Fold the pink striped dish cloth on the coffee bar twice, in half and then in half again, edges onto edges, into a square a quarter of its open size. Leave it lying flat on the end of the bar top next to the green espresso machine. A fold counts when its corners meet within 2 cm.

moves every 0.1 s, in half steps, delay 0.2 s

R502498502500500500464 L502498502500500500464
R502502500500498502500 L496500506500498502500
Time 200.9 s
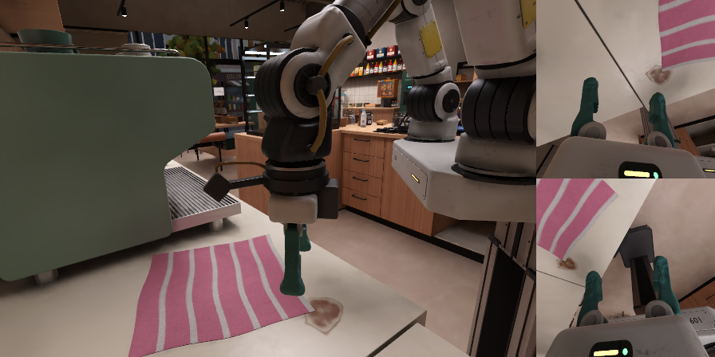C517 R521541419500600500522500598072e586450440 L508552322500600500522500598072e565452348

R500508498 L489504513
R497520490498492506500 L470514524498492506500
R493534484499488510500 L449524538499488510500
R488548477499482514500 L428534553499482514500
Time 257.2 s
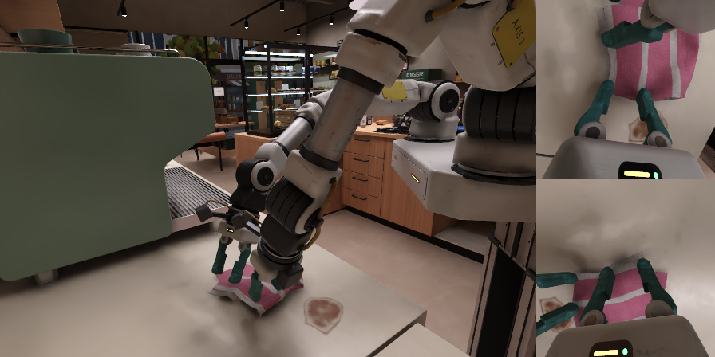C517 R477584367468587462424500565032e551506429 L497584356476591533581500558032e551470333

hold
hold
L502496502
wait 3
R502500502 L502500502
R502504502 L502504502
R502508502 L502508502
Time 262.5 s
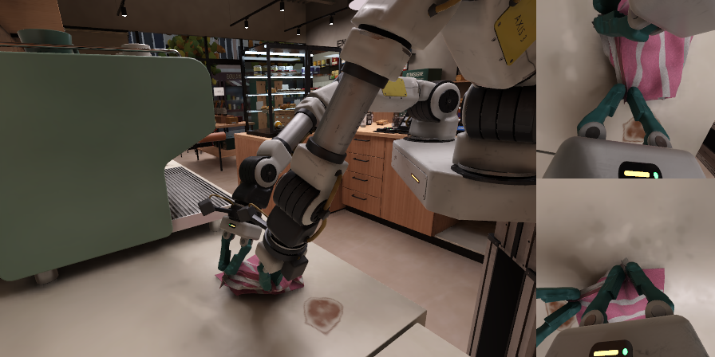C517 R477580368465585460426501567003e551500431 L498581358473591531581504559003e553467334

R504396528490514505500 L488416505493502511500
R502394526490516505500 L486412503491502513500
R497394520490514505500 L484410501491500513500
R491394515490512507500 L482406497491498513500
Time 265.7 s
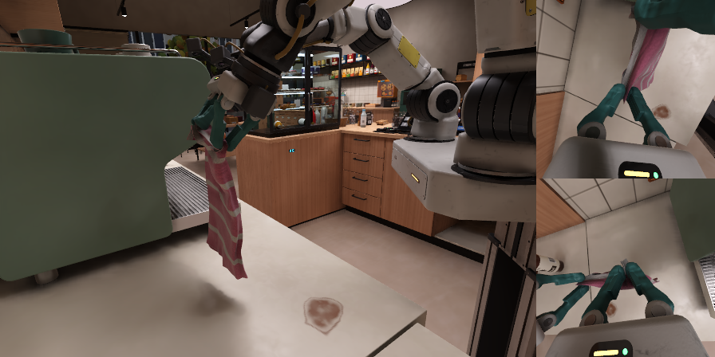C517 R470513374443569456444506582002e565466439 L483520355448584512574538556003e581444359

hold
hold
hold
hold
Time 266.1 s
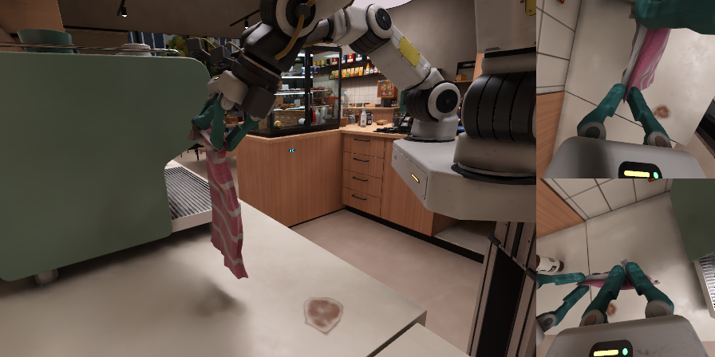C517 R470513374443569456444506582002e565466439 L483520355448584512574538556003e581444359

hold
R488508497 L489512491
R473520486500502502500 L475524482
R458532477498502504500 L460536473
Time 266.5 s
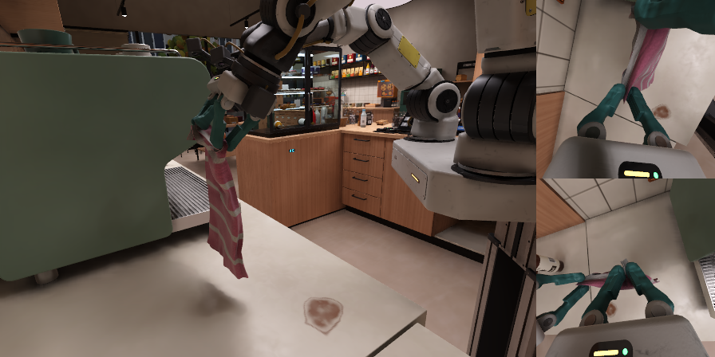C517 R470513374443569456444506582002e565466439 L483520355448584512574538556003e581444359

R456536475 L456540471
R477540488 L477544484
R506540506502500500500 L508544503500500498500
R538536527504500496500 L540540523502500498500
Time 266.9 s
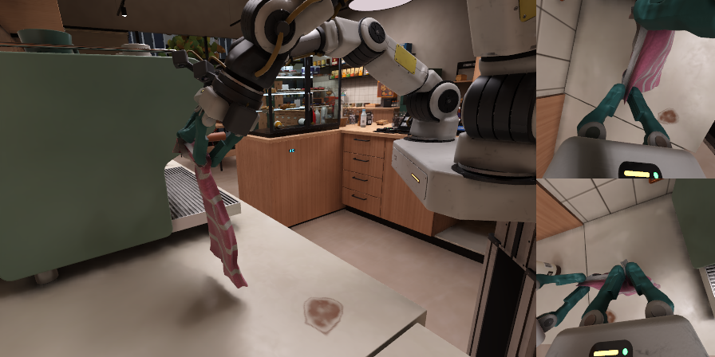C517 R463519369442569456444506583002e559475434 L475526351448585512574537556003e573447353

R557534540504500494500 L557538534502500498500
R563540544505500492500 L563542538504500496500
R563552544505500492500 L563554538505502492500
R559562542505500490500 L561564538505502492500
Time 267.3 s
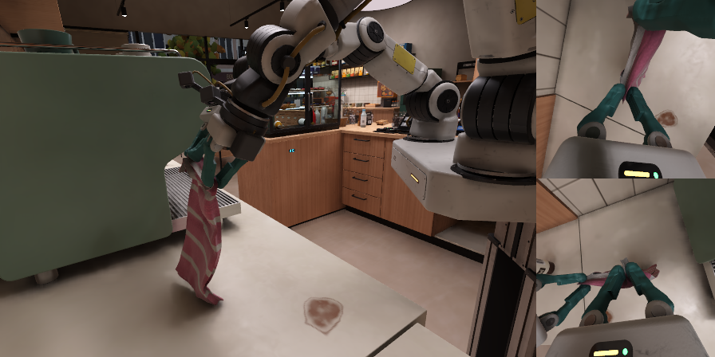C517 R468527372444570457444506583002e561472437 L480534354449585513574536556003e573447353

R561566540505500490500 L561568538507502489500
R563568542507500489500 L565568539507502489500
R565566543507498491500 L567568539507504489500
R563564544505500492500 L565566537505504492500
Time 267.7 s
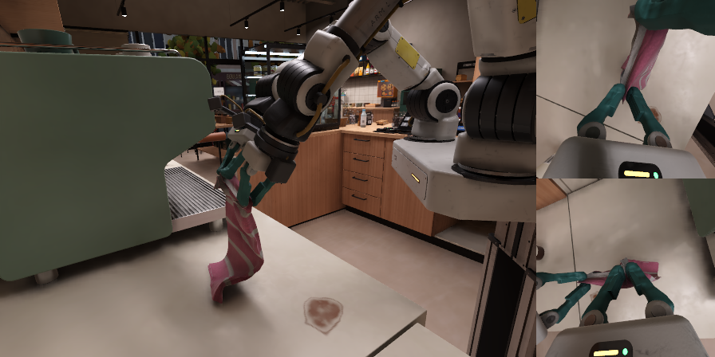C517 R480539380448575459444507583002e565466441 L492546362454587517577530557003e573447353

R559560540505500492500 L561562536505502492500
R544546531504500494500 L546546529506502494500
R528528522504500496500 L531530518504500494500
R513512513 L517514509
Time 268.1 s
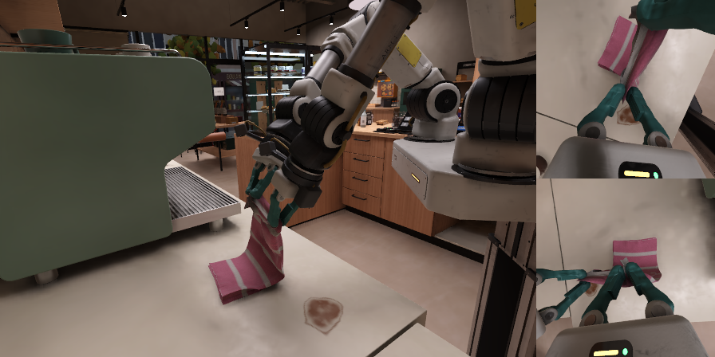C517 R492552387453579461444507583002e567463443 L504560369460589522580522556003e570450348

hold
R502498504 L502498500500500500500
L502498500
hold
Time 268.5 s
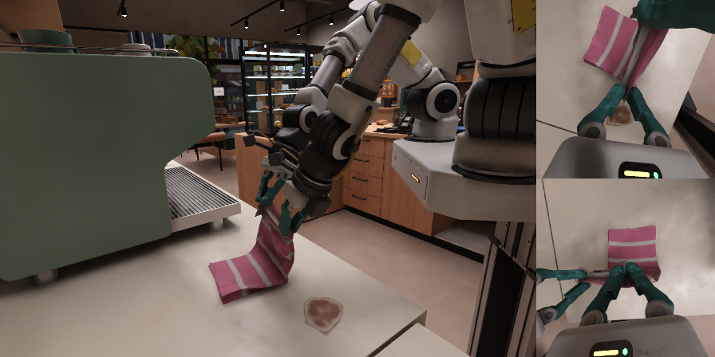C517 R495557390455581463444507583002e567463444 L508564372462590523580519556003e568451346

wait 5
R484508499502504498500 L484508497502504498500
R466522496504508498500 L466518494504510494500
R447538494506514498500 L447532492505514490500
R437548490506516498500 L437540488507516489500
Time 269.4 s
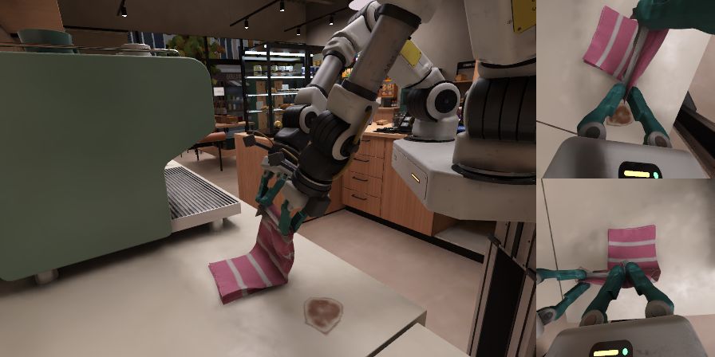C517 R495557390455581463445507583002e566464443 L507564372463590524581519556003e567452345

R441552488506514498500 L443542488507514489500
R451552489506512498500 L455542487505512490500
R461552491506508500500 L465540490503510492500e452548497
R467554490506508502500 L471542490504508494500e456548497
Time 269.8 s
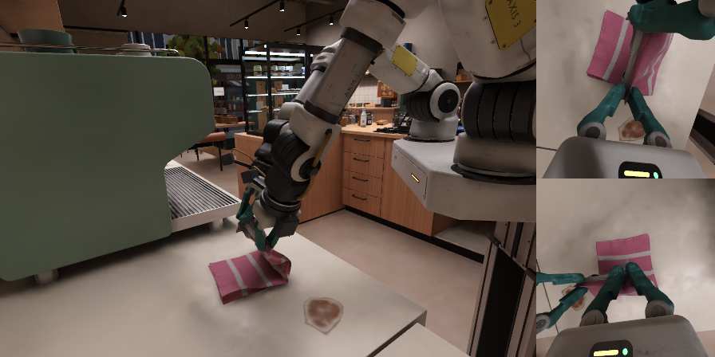C517 R483567387454584470453505588002e560474435 L495572370472591532587510548003e555461342

R469556490506506502500 L473542490504506494500e460548497
R469556490504506500500 L475542490504506494500e464550495
R473548492504504500500 L479536493502504494500e470544496
R482536495502504502500 L484528495502504496500e478536498
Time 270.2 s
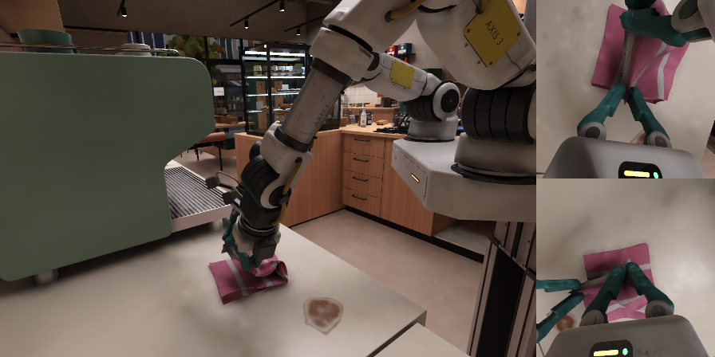C517 R475578385454585476457502590002e555488428 L488580368479591536590504543003e546470341

R492518499 Le488520499
R500506500 L500502500
hold
hold
